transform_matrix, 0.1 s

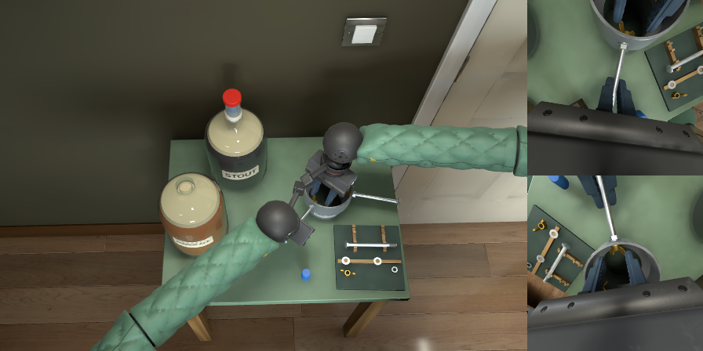R 797 130 108, -13 16 -98, 77 64 0, 33. L 740 205 87, 26 -31 -91, -77 -64 0, 8. Base. Camera 299 372 1297, 44 -8 -90, -19 -98 0
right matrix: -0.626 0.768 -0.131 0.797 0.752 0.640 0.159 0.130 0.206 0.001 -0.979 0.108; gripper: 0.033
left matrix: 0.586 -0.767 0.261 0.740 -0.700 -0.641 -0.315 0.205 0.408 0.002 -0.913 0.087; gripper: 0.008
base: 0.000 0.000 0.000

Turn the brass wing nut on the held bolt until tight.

right matrix: -0.627 0.769 -0.126 0.797 0.752 0.640 0.160 0.130 0.204 0.005 -0.979 0.094
left matrix: 0.586 -0.767 0.261 0.740 -0.700 -0.641 -0.315 0.205 0.409 0.002 -0.912 0.087; gripper: 0.000
